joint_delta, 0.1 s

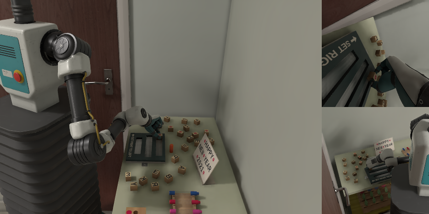R joints -33 26 120 -4 -41 -14, 321 -365 854, 27 -50 -82, 89 46 1, 7, tips 15 33 124, 15 63 125, 6 45 63, -10 43 56, -22 42 50. Torso joints 426. Base. Camera -671 -852 1583, 80 39 -46, 45 -89 2

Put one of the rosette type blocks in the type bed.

R505489491500504489493t501512497i502489496m500500500r500499500l501499501 B500500500
